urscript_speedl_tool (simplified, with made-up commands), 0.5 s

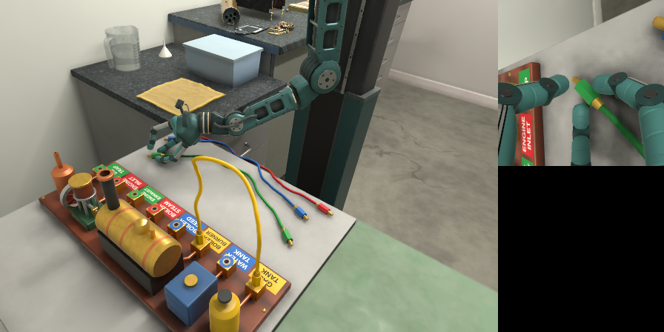R -235 557 785, -76 64 -5, 64 77 5, 28, tips 0 -23 152, 19 11 153, -19 11 153. Base. Camera 581, 3 61 80, 100 -5 0

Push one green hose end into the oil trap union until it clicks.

speedl(in_tool([0.000, 0.006, 0.007, 0.00, 0.00, 0.00]), a=5)
rq_move(212)
set_thumb([0.000, 0.004, 0.000])
set_index([-0.005, -0.002, -0.001])
set_middle([0.006, -0.004, 0.000])
set_base([0.000, 0.000, 0.000])
